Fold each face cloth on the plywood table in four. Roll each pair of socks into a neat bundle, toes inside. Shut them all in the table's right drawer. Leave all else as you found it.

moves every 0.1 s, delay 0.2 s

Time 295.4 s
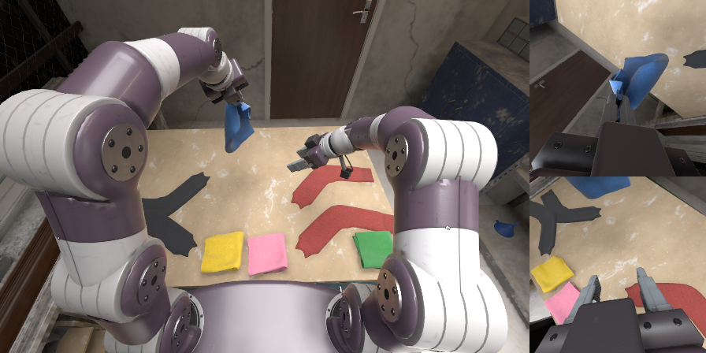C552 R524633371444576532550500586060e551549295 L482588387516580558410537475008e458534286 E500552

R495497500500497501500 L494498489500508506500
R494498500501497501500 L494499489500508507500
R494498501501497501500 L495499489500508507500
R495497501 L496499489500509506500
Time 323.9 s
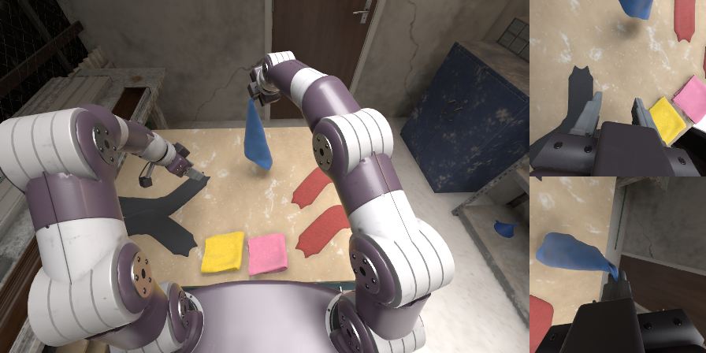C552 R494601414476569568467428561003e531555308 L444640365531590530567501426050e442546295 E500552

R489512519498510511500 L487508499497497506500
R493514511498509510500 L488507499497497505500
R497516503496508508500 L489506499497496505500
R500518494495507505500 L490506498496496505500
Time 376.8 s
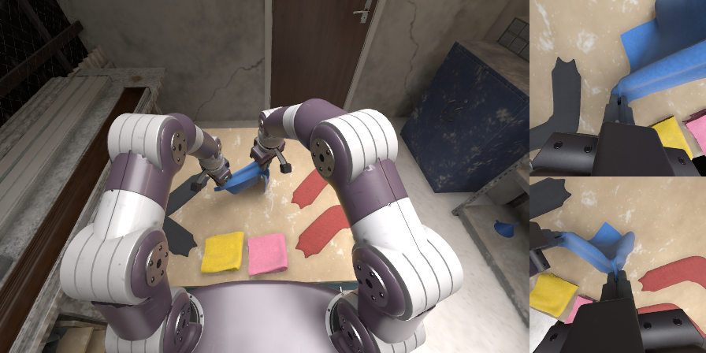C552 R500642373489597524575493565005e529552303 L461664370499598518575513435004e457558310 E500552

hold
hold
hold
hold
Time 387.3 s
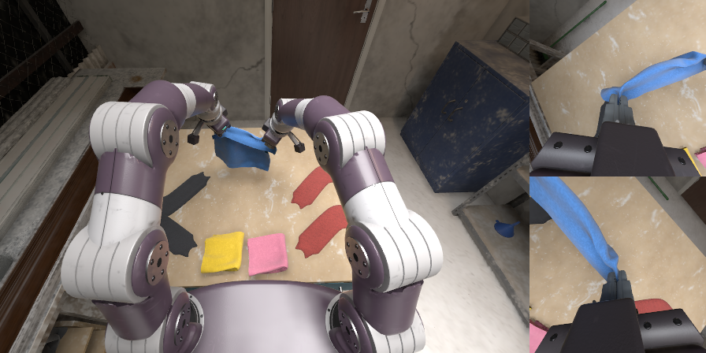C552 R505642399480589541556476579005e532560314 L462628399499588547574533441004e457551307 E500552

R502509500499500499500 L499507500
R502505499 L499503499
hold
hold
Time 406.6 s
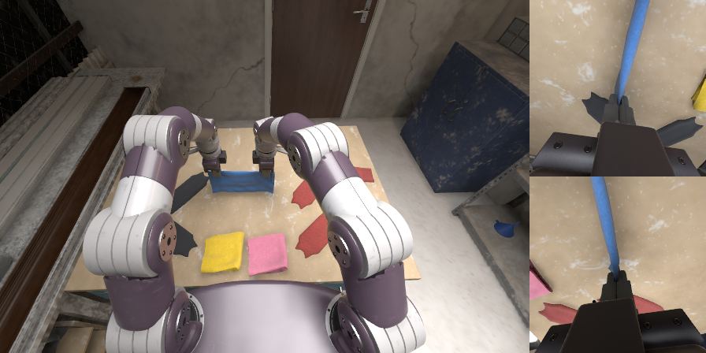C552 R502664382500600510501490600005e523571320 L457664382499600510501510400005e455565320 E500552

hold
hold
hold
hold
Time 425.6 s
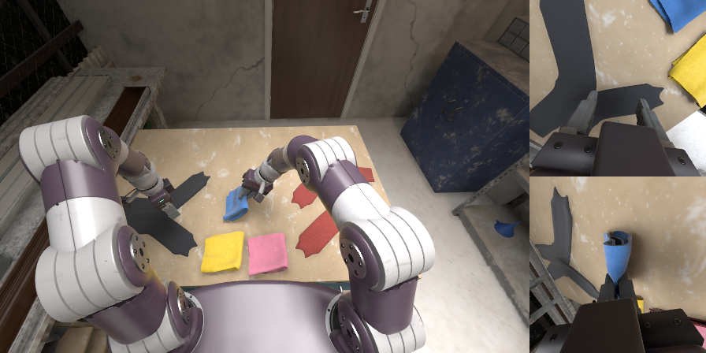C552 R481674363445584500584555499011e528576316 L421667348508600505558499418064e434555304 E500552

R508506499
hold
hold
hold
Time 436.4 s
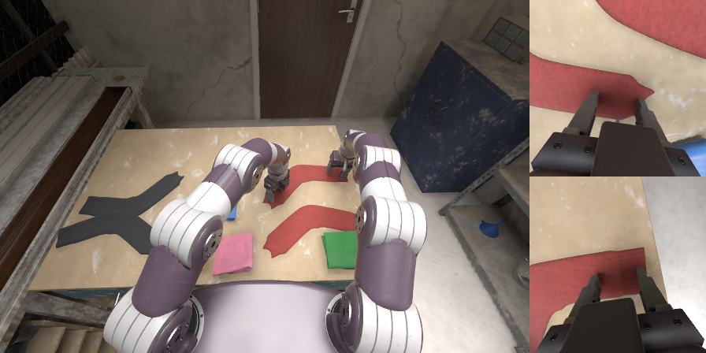C552 R578689403502598520600500491060e563597332 L512690375499600500436499423060e486591325 E500552

L499503498
hold
hold
R496500499500500500490 L501503501500500500490
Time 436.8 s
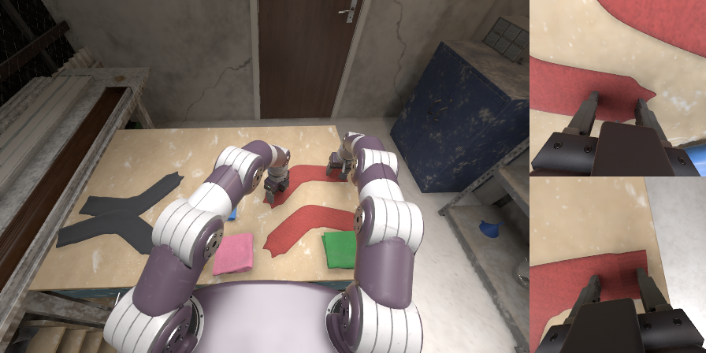C552 R578691404502598521600500491060e563600333 L512691376500600500436500423060e486592326 E500552

R493500500500500500490 L503503503500500500490
R494500500500500500496 L502503503499500500490
hold
L499503499500500500497
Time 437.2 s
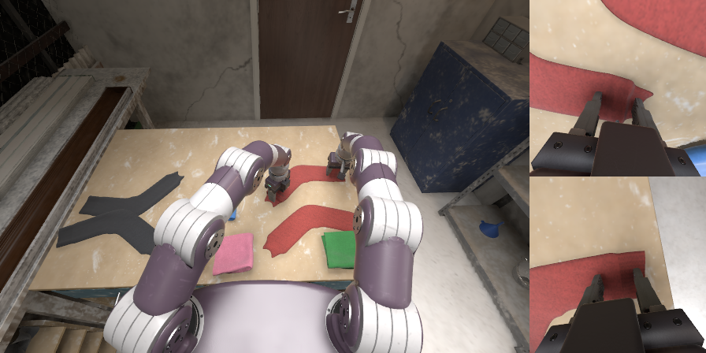C552 R577691404502598521600500491045e562600333 L513691377500600500436500423047e487593327 E500552

hold
hold
hold
R496500499500500500490 L501503501500500500490
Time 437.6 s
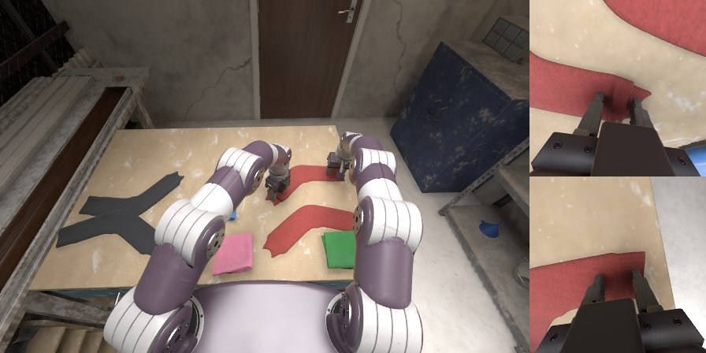C552 R576691404502598521600500491045e562599333 L513691377500600500436500423044e487593327 E500552

R493500499500500500490 L503503503500500500490
R494500500500500500490 L502503503500500500496
hold
R498500499500500500497
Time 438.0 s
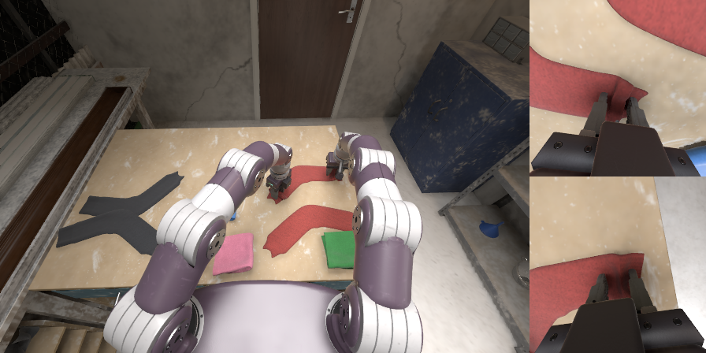C552 R575691404502598521600500491032e561599334 L514691378500600501436500423030e487594327 E500552

L499503499
hold
hold
R496500500500500501490 L502503502499500500490
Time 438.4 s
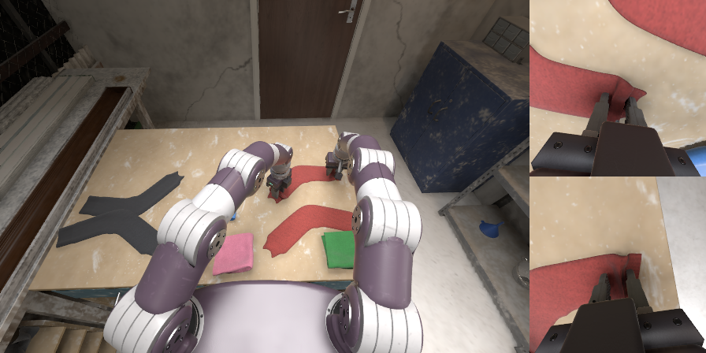C552 R574691404502598521600500491029e561599334 L514691378500600500436500423030e487595327 E500552

R493500500500500501490 L503503504499500500490
R495500500500500500497 L502503502500500500493
hold
hold
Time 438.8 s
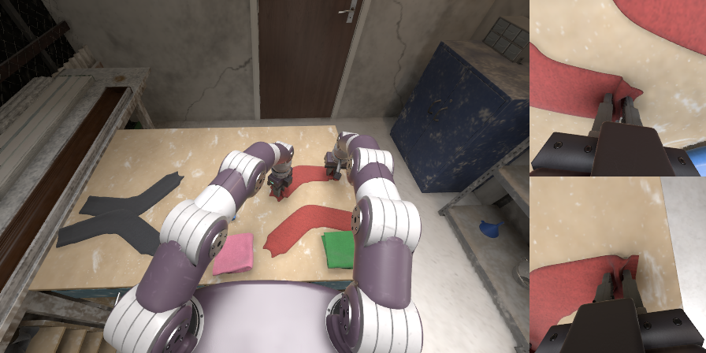C552 R573691405502598521600500491018e560599334 L515691380500600500436500423016e488597328 E500552

R499500499
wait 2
R497500499500500500492 L501503501500500500492
R495500499500500500492 L502503502500500500492
R496500499500500500492 L501503501499501500495
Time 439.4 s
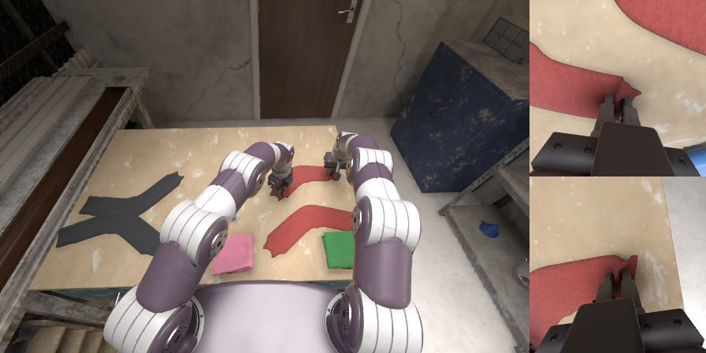C552 R573691405502598521600500491016e560599334 L515691380500600500436500423016e488597328 E500552

hold
L499503499500500500500
hold
hold
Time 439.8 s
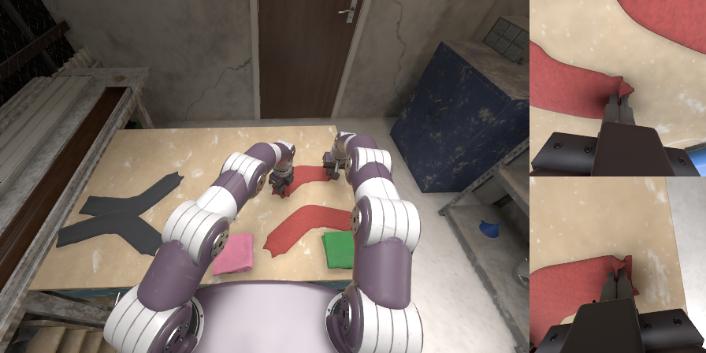C552 R572691405502598521600500491006e560599334 L516691381500600500435500424005e488598328 E500552

hold
R499494499 L499497498
R499488497500501500500 L499490497
R500480494 L499480495500501500500
R500475491 L499474491
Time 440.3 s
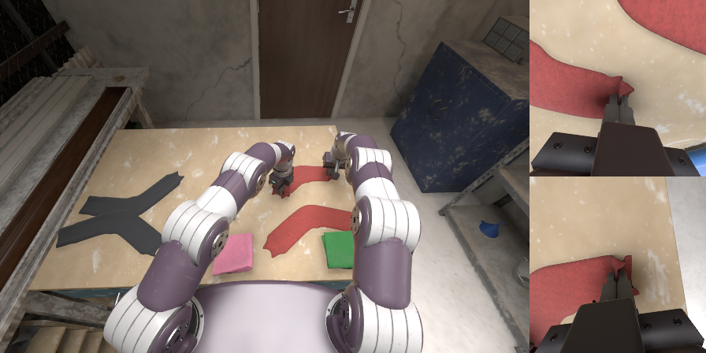C552 R571690404502598521600500491006e559598333 L516691380500600500435500424005e488598328 E500552

R500477488500501500500 L499476489500501500500
R500481487 L499481489499501500500
R500486485498501499500 L500485487
R501488482497501497500 L500488484498501501500
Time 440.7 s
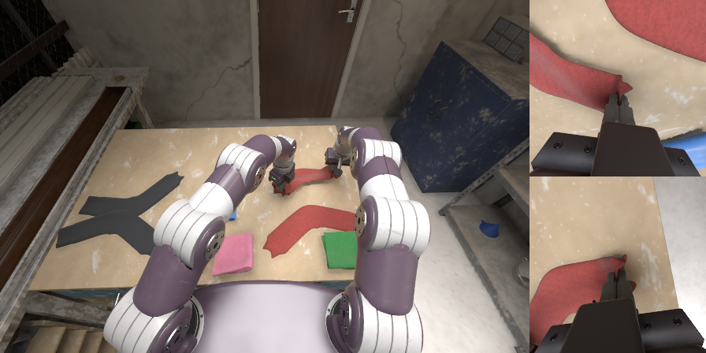C552 R572681401502598521599500490006e559589330 L516682377500600501435500424005e488588325 E500552

R501490477497502496500 L499490480498502502500
R501490474497502497500 L499490477498501502500
R501491472496501497500 L500492475498501502500
R502492471496501496500 L500493474
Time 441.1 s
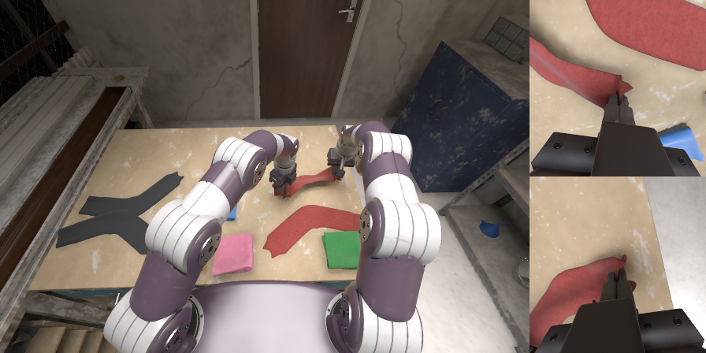C552 R572677393506598518599497487006e558580326 L516676371499600499433498426005e488581321 E500552

R501495471497502496500 L500495475498501502500
R501496472497502497500 L500496475498501502500
R501498473496501497500 L500498476498502502500
R501500473496502497500 L500500477498502502500
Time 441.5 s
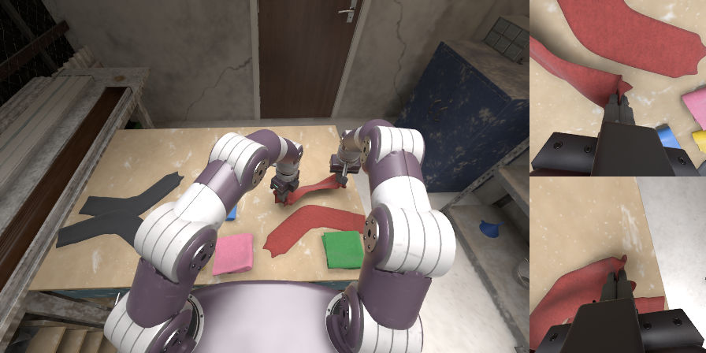C552 R573674382511598514599491485006e557572320 L517674361496600497432495426005e489574316 E500552

R501502473497502497500 L500502476497502502500
R501503473497502497500 L500503476497502502500
R501505473496502497500 L500505476497502502500
R501507473496502497500 L499507477
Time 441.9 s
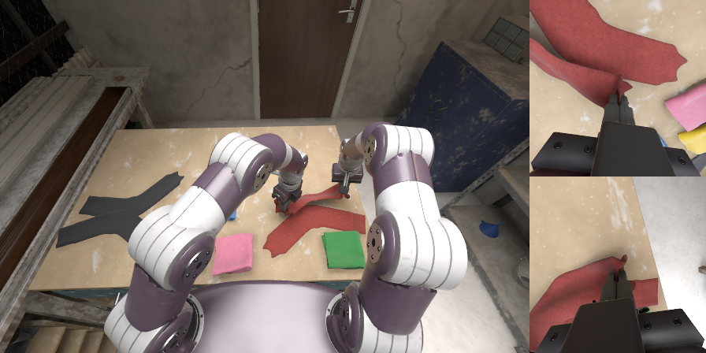C552 R574674370515598509598487483006e556568316 L517674351493600494431491429005e490571312 E500552

R501508475497502498500 L500508478498501502500
R501509477497502498500 L500509480497502502500
R501512479497502497500 L500512482497502501500
R501513482498502498500 L499514484498502501500
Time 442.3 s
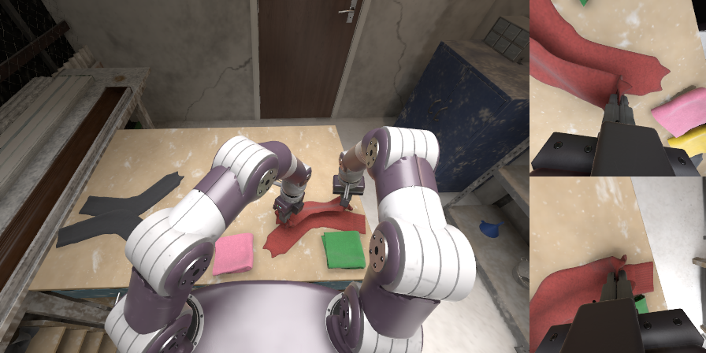C552 R575677359519598504597482481006e556567313 L517677341490599491430486430005e492570309 E500552

R500512486499502499500 L499512488
R500510490499501499500 L499510491
R499505495 L499506495
R499501498
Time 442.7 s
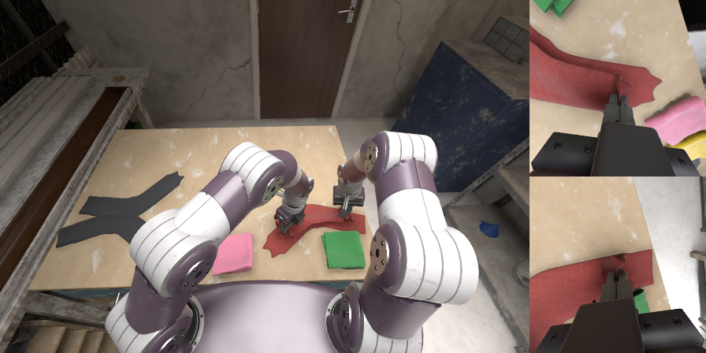C552 R575683352521598500595479479006e555569312 L518683334488599488428483433005e495573308 E500552

L499499499
hold
hold
L495496493496501505500
L492494487492501508500
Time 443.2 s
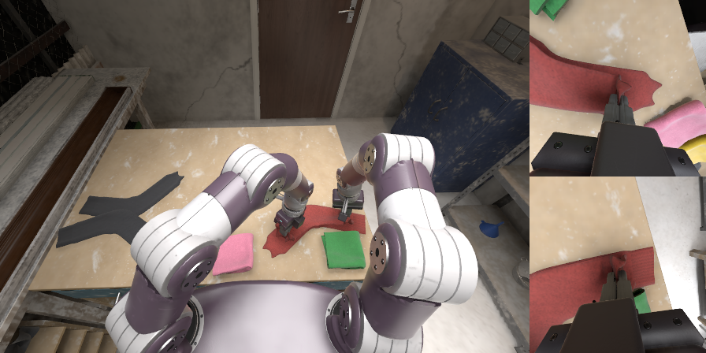C552 R575685351522598500595479479006e556570313 L518684333488599488428483433005e495574308 E500552

L494495490494500506500
L497498495
hold
hold
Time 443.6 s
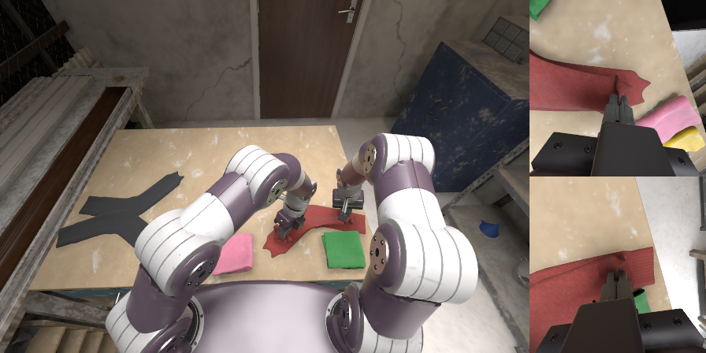C552 R575685351522598500595479479006e555570313 L516683330480596482429473435005e496574308 E500552

hold
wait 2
L497499498500500500540
L496498496501500499540
L495496495502500498540
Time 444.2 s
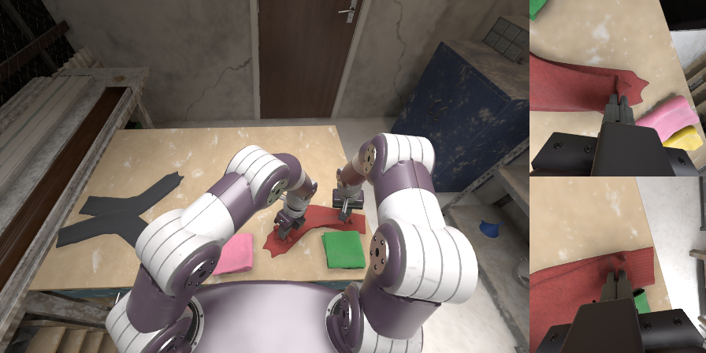C552 R575685351522598500595479479006e555570313 L515683330480596481429473435009e497574308 E500552

L494495494502500498525
L493496493502500498500
L493496494502500498500
L494496495502500498500
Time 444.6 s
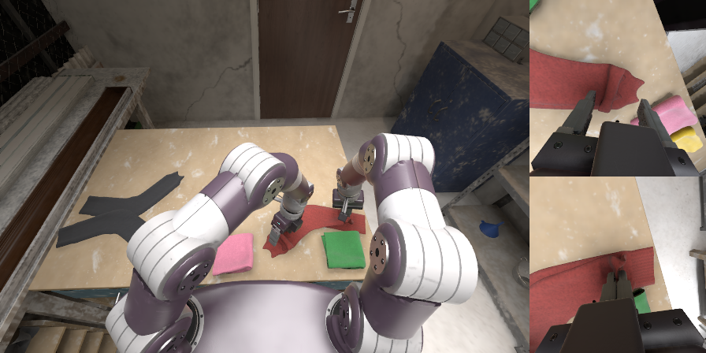C552 R575685351522598500595479479006e556570313 L513682328482597484429476434070e495571306 E500552

L496497496
L497498497
hold
hold
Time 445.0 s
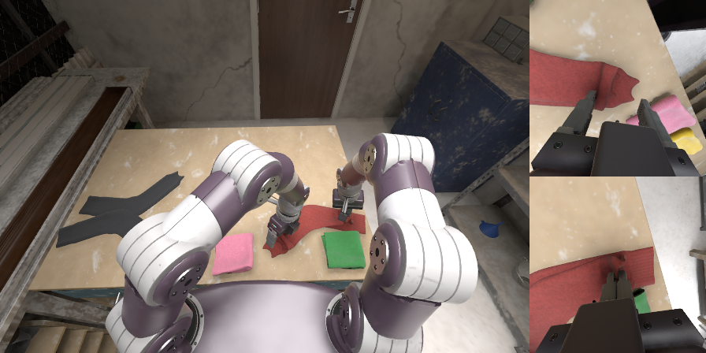C552 R575685351522598500595479479006e556570313 L512681326485598486428479434070e493568305 E500552

L503500502502500498469
L508502504505500495500
L511503505507500492500
L511504506508500491500
L508504505507500492500
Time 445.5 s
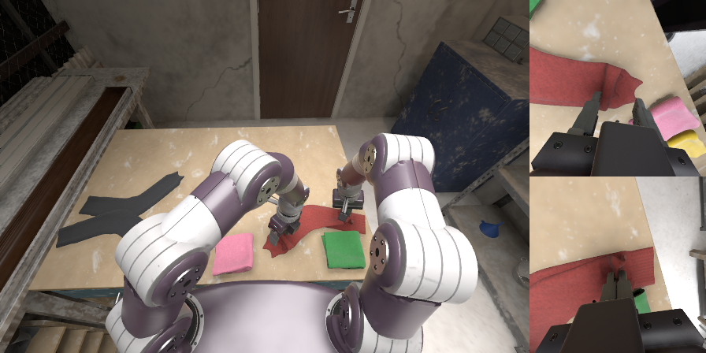C552 R575685351522598500595479479006e556570313 L513681327488599489428484433039e493568304 E500552

L504504502506500494500
L501503500
L499502499
hold
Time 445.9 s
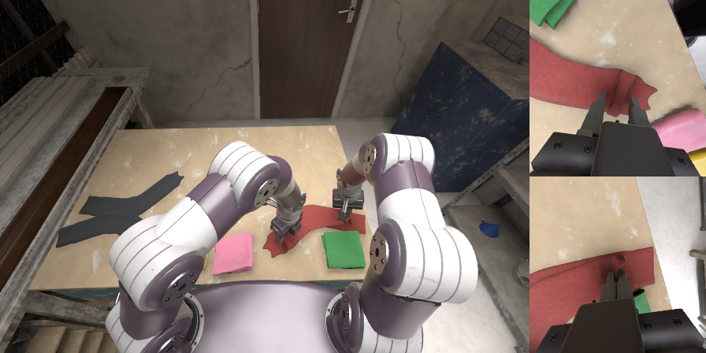C552 R575685351522598500595479479006e556570313 L517683329499600499427499432039e492567303 E500552

hold
hold
L499502499
L499506499
L500511499
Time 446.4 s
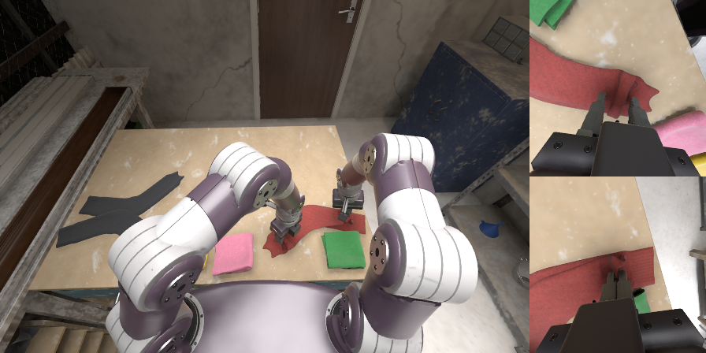C552 R575685351522598500595479479006e556570313 L517684329500600500427500432039e492568303 E500552

L500513499
L499511499
L499508499
L499504499
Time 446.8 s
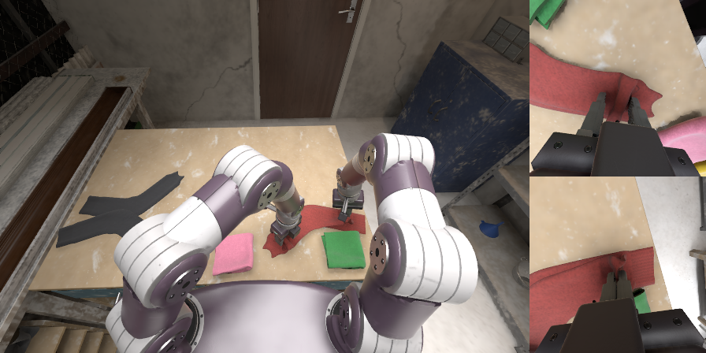C552 R575685351522598500595479479006e556570313 L517689329500600500427499432039e493571304 E500552

hold
hold
L495501496500500500520
L492501494
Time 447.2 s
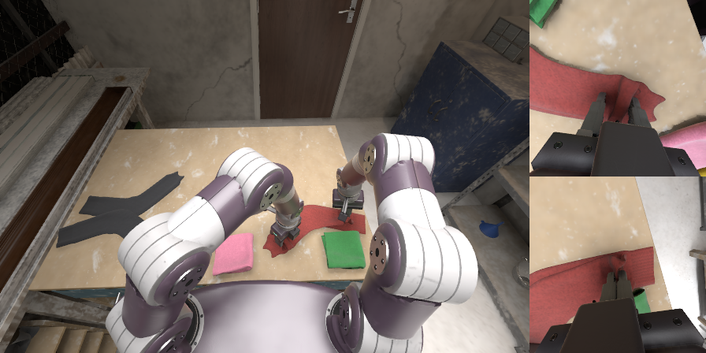C552 R575685351522598500595479479006e556570313 L517691330500600500427500432039e494572305 E500552

L493501494
L496501497
hold
hold
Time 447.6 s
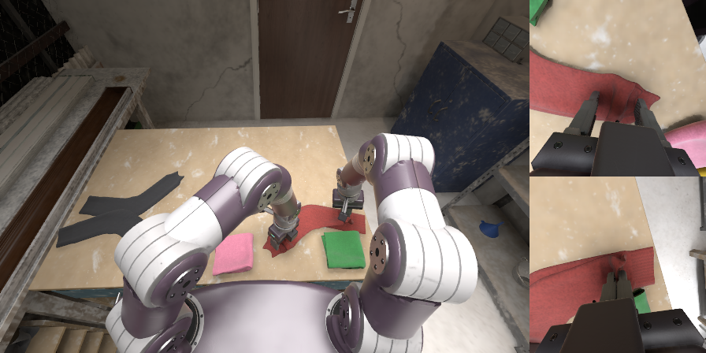C552 R575685351522598500595479479006e556570313 L516691328500600500427501432059e493572304 E500552

hold
hold
L494501495500500500520
L491501493
L493500494
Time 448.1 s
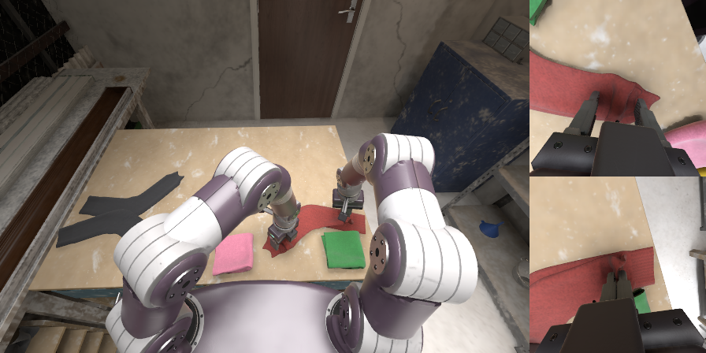C552 R575685351522598500595479479006e555570313 L515691328500600501426501432059e493572304 E500552

L496500497499500501500
hold
hold
hold
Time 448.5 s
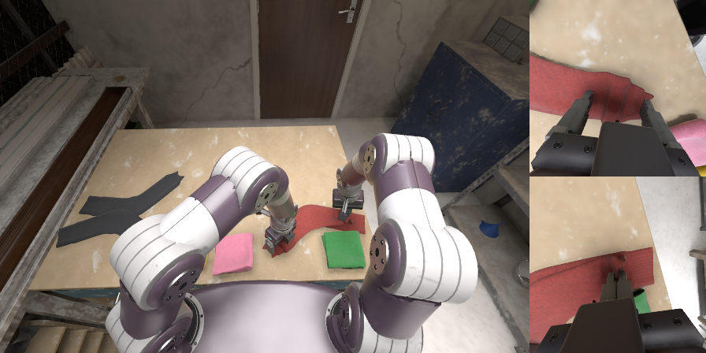C552 R575685351522598500595479479006e556570313 L513691327500600500426500432079e492571304 E500552

hold
R502498498 L499496499
R505497498 L500491499
R506497497 L501488500
R506498497 L501488500
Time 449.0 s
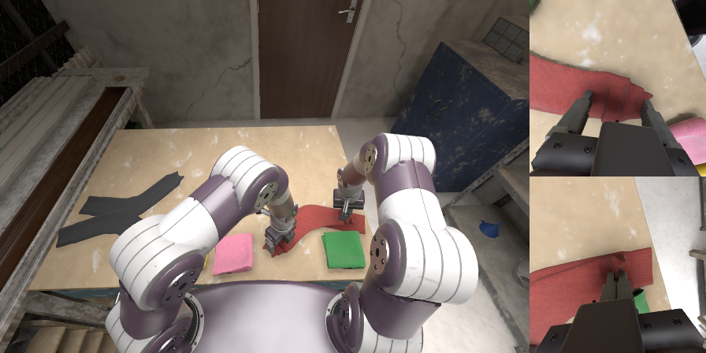C552 R576684351522598500595479479006e556570313 L513690326500600500426500432079e492570303 E500552

hold
R500499499500500499500
L499499500
hold
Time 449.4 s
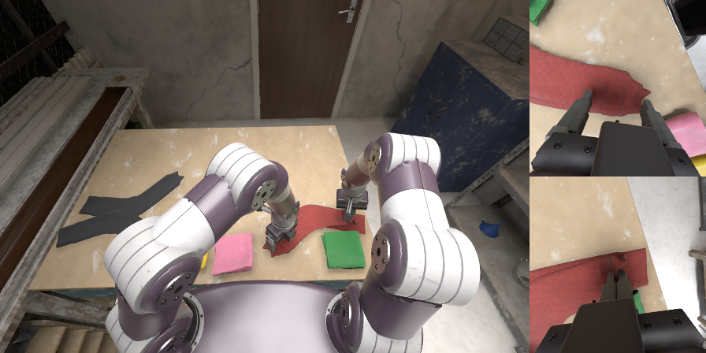C552 R578684350522598500595479479006e557569312 L514686327500600500426500432079e491567302 E500552

hold
R501498498500500500540 L500499499500500500470
R502497498500500500540 L501499500
R503497498500500500540 L501499501
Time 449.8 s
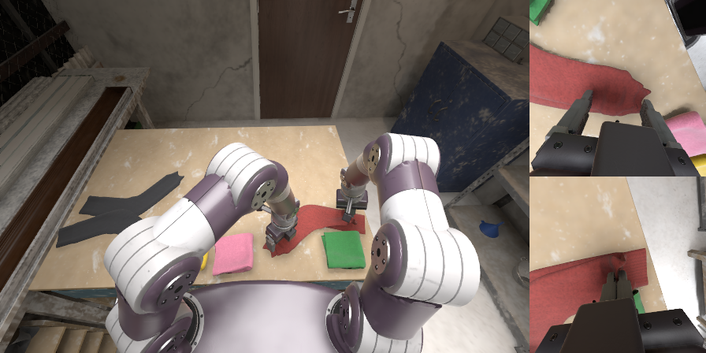C552 R578684350522597500595478479006e557569312 L514686327500600500426500432079e491567302 E500552

R504496498500500500514 L501500501
R505496498 L501500501
R504495498 L501499501
R503495499
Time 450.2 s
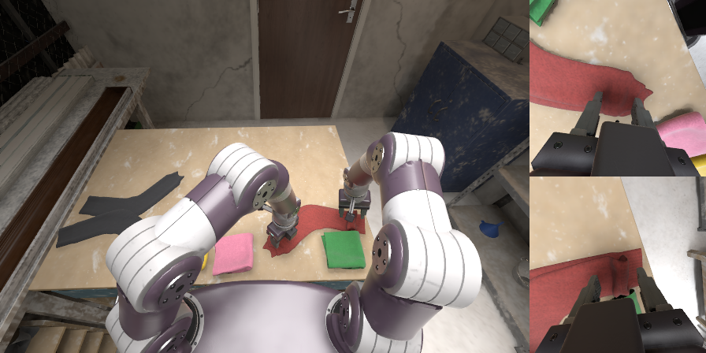C552 R580683350522598500595478479060e558569312 L515686327500600500426500432049e491568303 E500552

R503494499
R503494499 L499500499
R502493499
R501494498 L500501499
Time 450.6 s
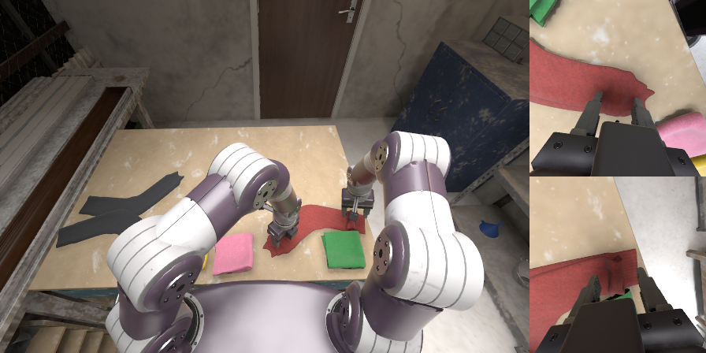C552 R582681349522598500595478479060e559567311 L515686328500600500426500432049e492568303 E500552

R500496498
R500498499
hold
hold
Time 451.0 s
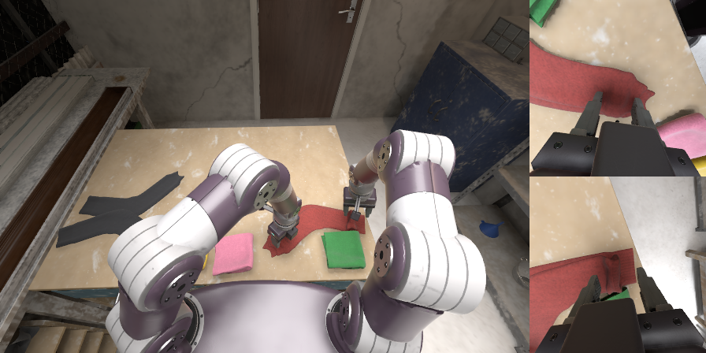C552 R583679349522597500595478479060e559566310 L515686328500600500426500432049e492568303 E500552

hold
R499495499e499500495 L499501499e500500501
R499491499e499500496 L499504499e500504501
R499487499 L499507499
R499485499 L499508499
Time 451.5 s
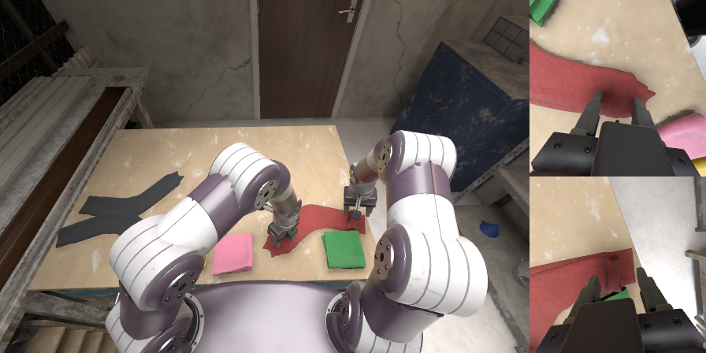C552 R583677349522597500595478479060e559565309 L515687328500600500426500432049e492568303 E500552

R499486499 L499507499
R499491499 L499505500
R499495499
L499501499
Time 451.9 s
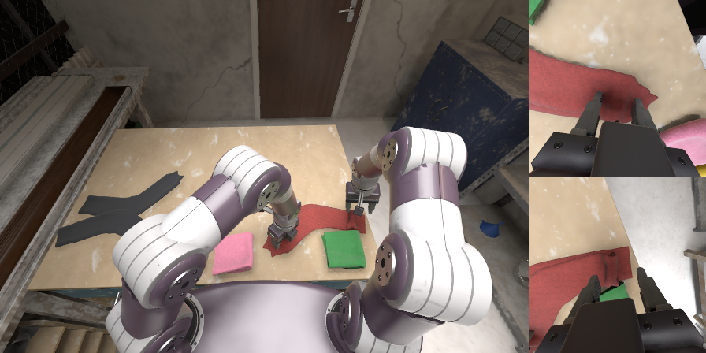C552 R583672349522597500595478479060e558562306 L515689328500600500426499432049e493570304 E500552

hold
hold
L501501501500500500490
L503501503500500500490
L502501502500500500497
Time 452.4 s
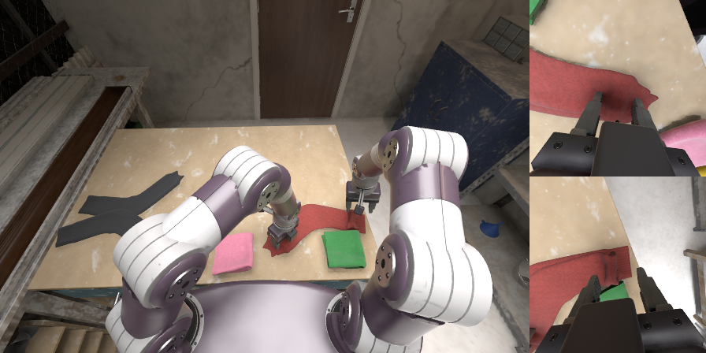C552 R583671349522597500595478479060e558561306 L515690328500600500426500432049e493571304 E500552

hold
hold
hold
hold
L502501501500500500490
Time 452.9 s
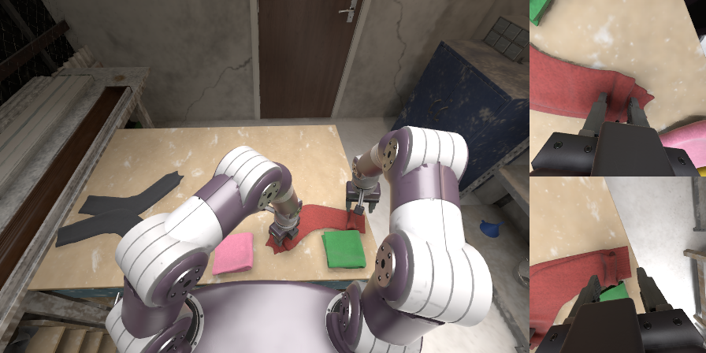C552 R583671349522597500595478479060e558561306 L516690329500600500426500432035e493571305 E500552

L504501503500500500490
L503501502500500500497
L501501501
hold
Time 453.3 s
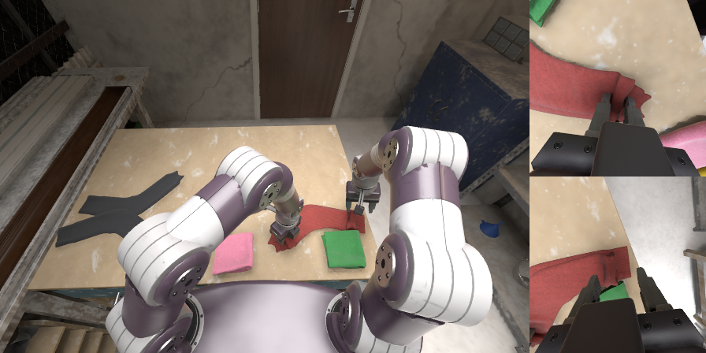C552 R583671349522597500595478479060e558561306 L517690330500600500426500432023e494572305 E500552

hold
hold
L502501502500500500490
L504501503500500500490
L502501502500500500494
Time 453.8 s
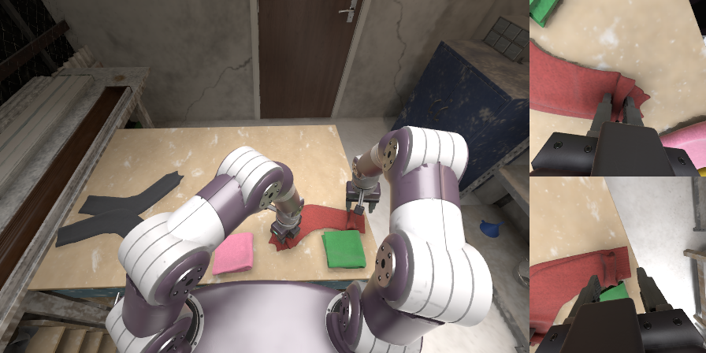C552 R583671349522597500595478479060e558561306 L518690330500600500426499432023e494572305 E500552

L500501500501500499494
L500501500501500499494
L500501499500500500500
hold
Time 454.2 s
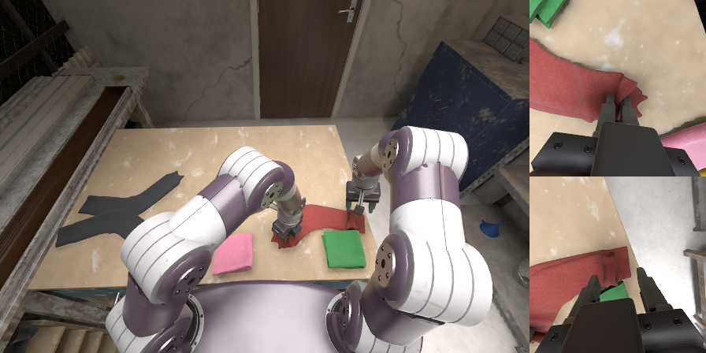C552 R583671349522597500595478479060e558561306 L519690331500600500426500432013e494572305 E500552

L499501499
hold
hold
L501497500
L503492501
